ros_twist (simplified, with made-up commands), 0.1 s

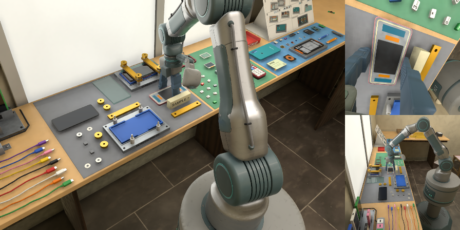R 396 -355 17, -17 7 -98, -90 40 18, 70. Base. Camera 22 474 760, 30 -67 -68, -88 -47 6

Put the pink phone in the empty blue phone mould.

twist: {linear: {x: 0.001, y: -0.001, z: 0.049}, angular: {x: 0.00, y: 0.00, z: 0.00}}
gripper: {position: 0.065}
cmd_vel: {linear: {x: 0.000, y: 0.000}, angular: {z: 0.00}}
